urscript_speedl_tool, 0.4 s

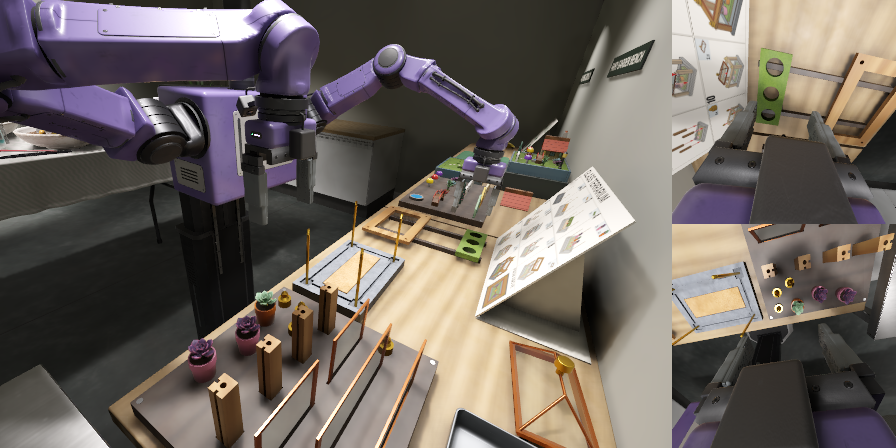R -68 175 426, 0 100 1, -54 1 -84, 94. L 387 280 748, -1 100 0, -85 -1 52, 74. Base. Camera 392, 3 43 90, 100 -7 0

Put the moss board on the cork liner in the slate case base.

speedl(in_tool([0.000, 0.000, 0.000, 0.00, 0.00, 0.00]), a=5) # right
rq_move(0) # right
speedl(in_tool([-0.042, -0.028, 0.096, 0.00, 0.00, 0.00]), a=5) # left
rq_move(55) # left
set_base([0.000, 0.000, 0.000])
